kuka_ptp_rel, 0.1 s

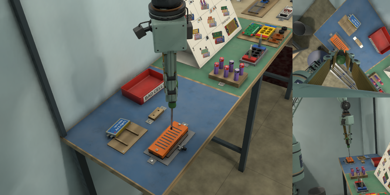R joints -3 30 129 -1 21 -37, 605 26 212, 0 0 -100, 65 -76 0, 30. Torso joints 220. Base. Camera 186 601 771, 52 -58 -63, -78 -61 -8

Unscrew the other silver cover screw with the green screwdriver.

PTP_REL {A1 -0.36, A2 0.07, A3 -0.06, A4 0.33, A5 0.04, A6 7.49}
GRIP(0.0)
